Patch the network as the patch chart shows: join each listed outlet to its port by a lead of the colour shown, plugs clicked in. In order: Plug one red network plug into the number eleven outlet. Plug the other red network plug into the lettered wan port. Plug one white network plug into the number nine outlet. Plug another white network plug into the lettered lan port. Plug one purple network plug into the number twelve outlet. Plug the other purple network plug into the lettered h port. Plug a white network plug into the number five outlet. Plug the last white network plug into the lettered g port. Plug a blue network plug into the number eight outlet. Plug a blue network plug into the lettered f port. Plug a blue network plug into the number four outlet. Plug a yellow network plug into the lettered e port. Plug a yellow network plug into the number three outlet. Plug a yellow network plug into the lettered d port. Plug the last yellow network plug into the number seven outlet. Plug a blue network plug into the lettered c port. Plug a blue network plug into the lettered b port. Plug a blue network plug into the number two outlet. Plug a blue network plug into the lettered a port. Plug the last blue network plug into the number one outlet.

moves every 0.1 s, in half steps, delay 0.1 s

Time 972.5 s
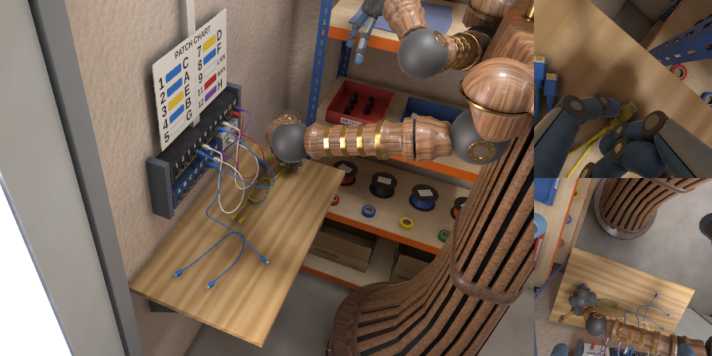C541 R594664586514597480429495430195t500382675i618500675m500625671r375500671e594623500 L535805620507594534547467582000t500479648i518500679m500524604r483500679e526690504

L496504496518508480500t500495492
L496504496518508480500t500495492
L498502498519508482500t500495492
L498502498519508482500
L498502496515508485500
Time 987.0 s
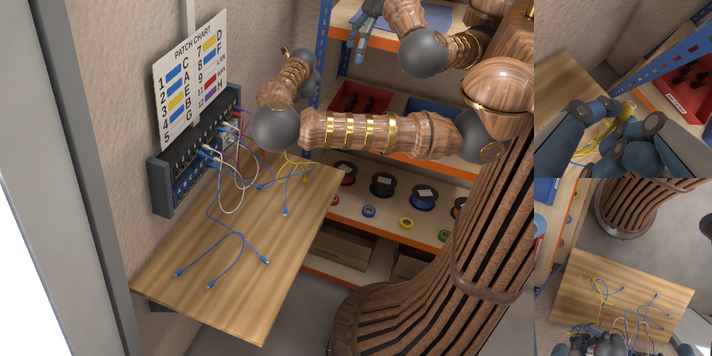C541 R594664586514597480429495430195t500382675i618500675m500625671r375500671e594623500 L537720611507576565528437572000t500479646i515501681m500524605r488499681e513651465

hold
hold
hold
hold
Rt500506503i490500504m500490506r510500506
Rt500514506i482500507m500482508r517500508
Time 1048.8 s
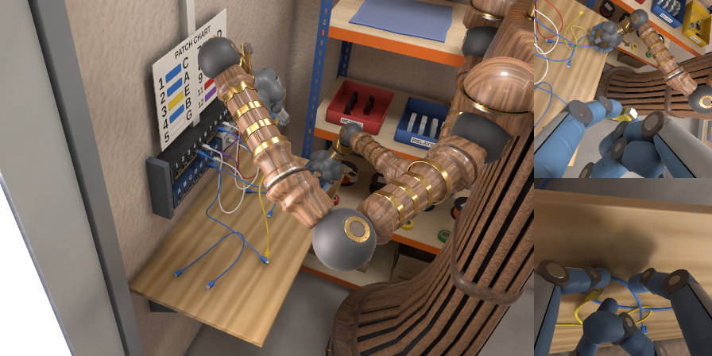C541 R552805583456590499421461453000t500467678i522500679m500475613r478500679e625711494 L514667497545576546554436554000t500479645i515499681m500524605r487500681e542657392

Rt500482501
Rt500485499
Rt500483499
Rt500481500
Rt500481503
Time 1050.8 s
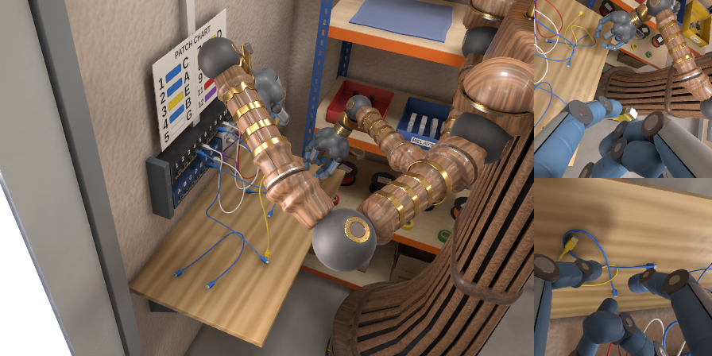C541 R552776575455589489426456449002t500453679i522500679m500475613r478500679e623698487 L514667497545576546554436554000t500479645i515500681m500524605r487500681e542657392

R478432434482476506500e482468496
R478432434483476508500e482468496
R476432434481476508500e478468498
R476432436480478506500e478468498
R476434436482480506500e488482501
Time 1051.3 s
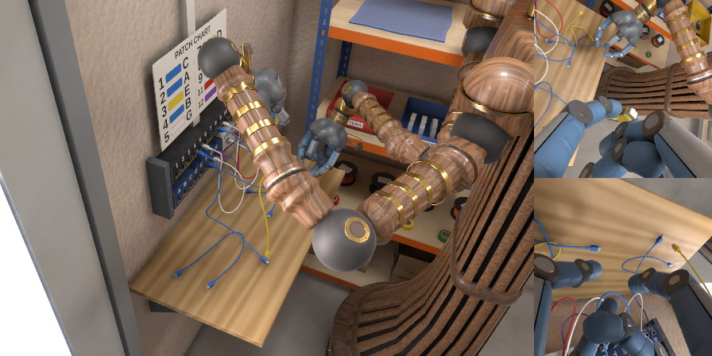C541 R544754554455582464442443442002t500453679i522500679m500475613r478500679e620689485 L514667496545576546554436554000t500479646i515500681m500525604r487500681e542657392

R476436438483480508500e494492501
R477438442481484510500e496494498
R475442448483490512500e500494498
R475446450483492512500e502496498
R474448452483496512500e506496495
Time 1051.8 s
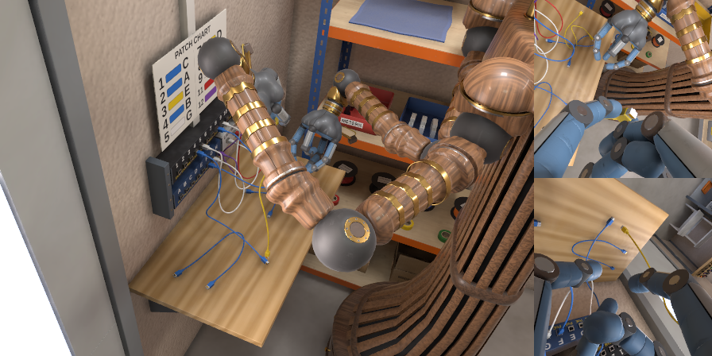C541 R537737536456572446455430444002t500453679i522500679m500475613r478500679e619685484 L514667497545576546554436554000t500479645i515500681m500524605r487500681e542657392

R474450454483498512500e510500495
R474448454483500514500e514500495
R474450456483500514500e513498493
R476450458485500513500e511494493
R476452460485500511500e509488491
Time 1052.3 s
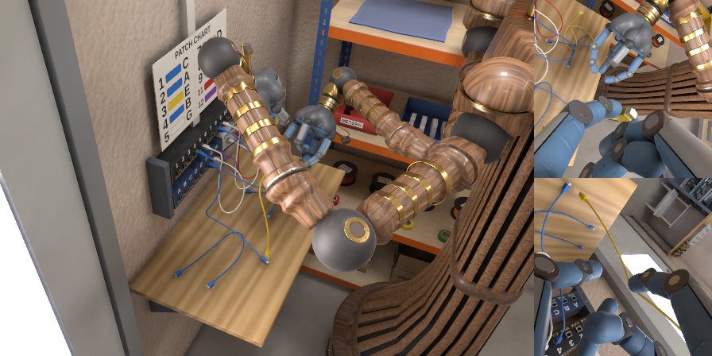C541 R529722522451558435464418454002t500453679i522500679m500475613r478500679e622685482 L514667497545576546554436554000t500479646i515500681m500525604r487500681e542657392

R479458462487500511500e509490493
R483464469489500509500e510500495
R488472477491500507500e508508499
R493480485493500507500
R497486492
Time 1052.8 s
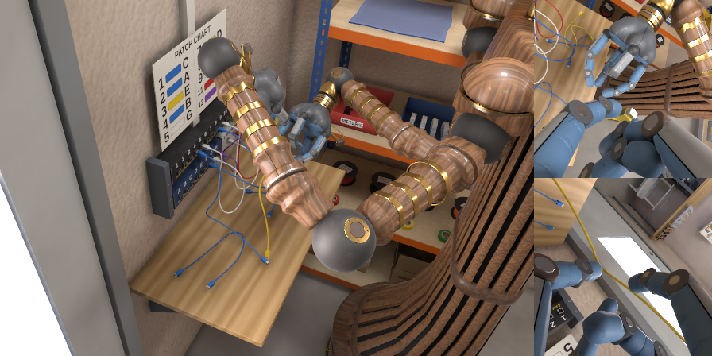C541 R523712513447547430471412463002t500453679i522500679m500475613r478500679e625684481 L514667496545576546554436554000t500479645i515499681m500524605r487500681e542657392

R500494498
R502498500
hold
hold
hold
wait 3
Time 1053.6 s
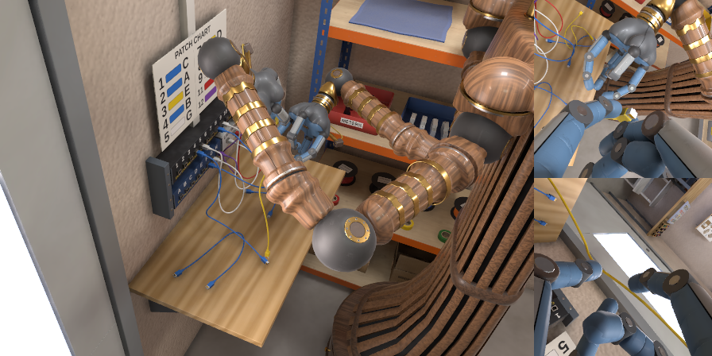C541 R522709511446544429473410465002t500453679i522500679m500475613r478500679e626683480 L514667497545576546554436554000t500479646i515499681m500524605r487500681e542657392

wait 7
R498500498
R490502497
R483504493
R479506488
R474510482
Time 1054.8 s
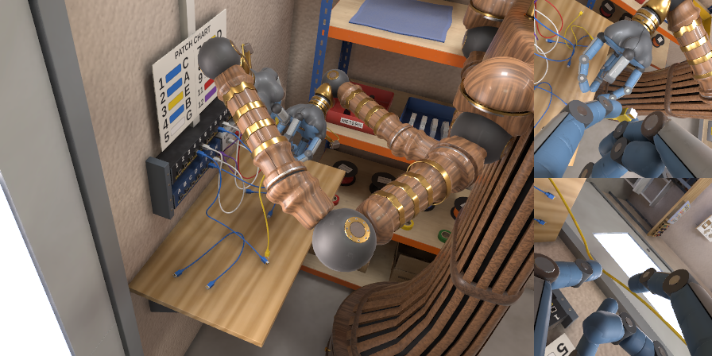C541 R518710509446544428473410465002t500453679i522500679m500475613r478500679e625683481 L514667497545576546554436554000t500479645i515499681m500524605r487500681e542657392

R476512480e496496500
R480510482
R486508483
R493506487
R497504490
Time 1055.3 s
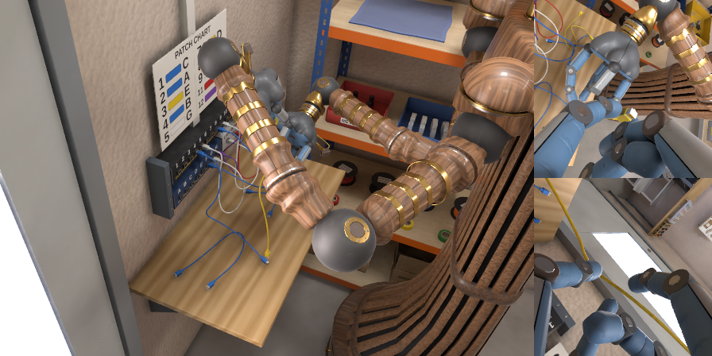C541 R512714503446544428473410465002t500453679i522500679m500475613r478500679e624683481 L514667496545576546554436554000t500479646i515499681m500525604r487500681e542657392

R500502498
hold
hold
hold
hold
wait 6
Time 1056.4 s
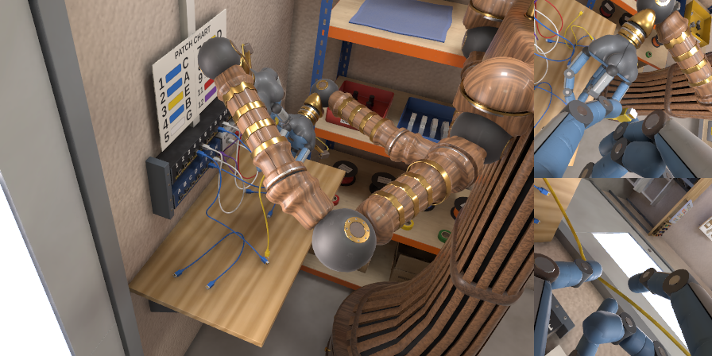C541 R511714503446544429473410465002t500453679i522500679m500475613r478500679e625684481 L514667497545576546554436554000t500479646i515499681m500524605r487500681e542657392

hold
Ri492500500r508500500
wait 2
Ri491500498r509500498
Ri490500497r510500497
Ri491500497
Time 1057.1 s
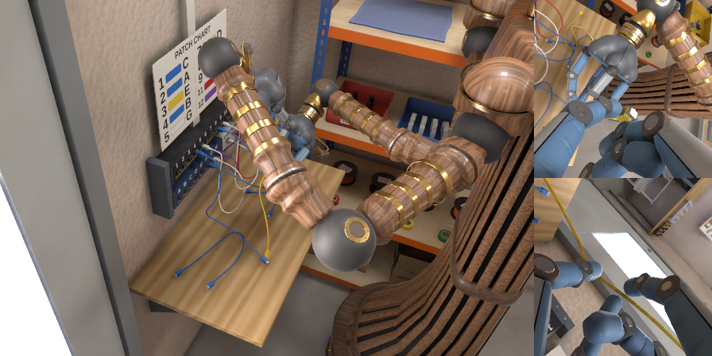C541 R511714503446544429473410465002t500453679i515500679m500475613r485500679e625684481 L514667497545576546554436554000t500479646i515500681m500524605r487500681e542657392

hold
hold
hold
hold
hold
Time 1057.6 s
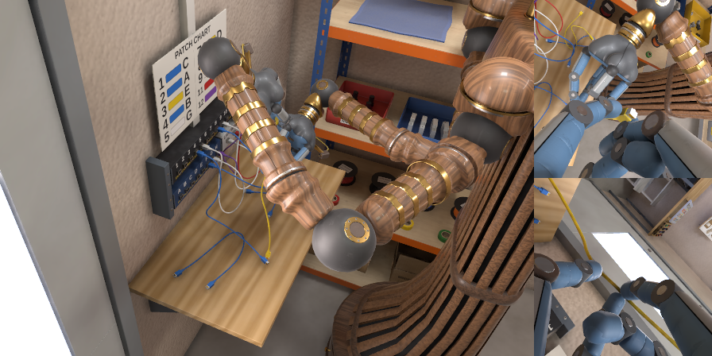C541 R511714503446544429473410465002t500453679i510500678m500475613r490499678e625684481 L514667497545576546554436554000t500479646i515500681m500524605r487500681e542657392

hold
hold
hold
hold
hold
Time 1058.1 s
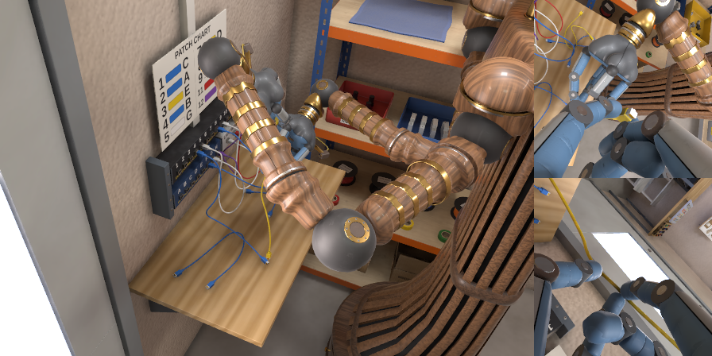C541 R511714503446544429473410465002t500453679i510500678m500475613r490499678e625684481 L514667497545576546554436554000t500479646i515500681m500524605r487500681e542657392

hold
hold
hold
hold
hold
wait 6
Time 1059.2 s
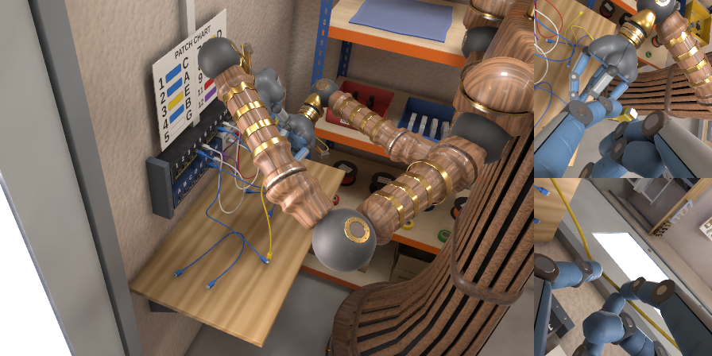C541 R511714503446544429473410465002t500453679i510500678m500475613r490499678e625684481 L514667497545576546554436554000t500479646i515500681m500525604r487500681e542657392

L502500496
L497502488498498502500
L492504481e511484487
Re496496500 L490508473496498504500e520466478
L485512465496496504500e520476478
L483516461494496505500
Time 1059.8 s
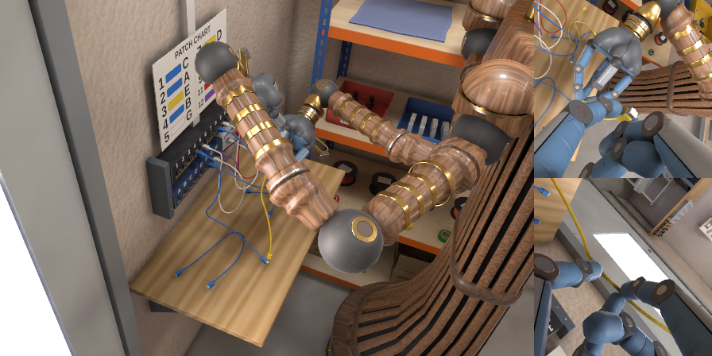C541 R511715503446544429473410465002t500453679i510500678m500475613r490499678e625684481 L511669492544578545554437556000t500479645i515500681m500524605r487500681e545653389

L483524463495496507500
L483526465493496507500e517486484
L487530467491498507500e522470480
L489530469491498509500e521480482
R504498502 L492528475493498509500e513496489
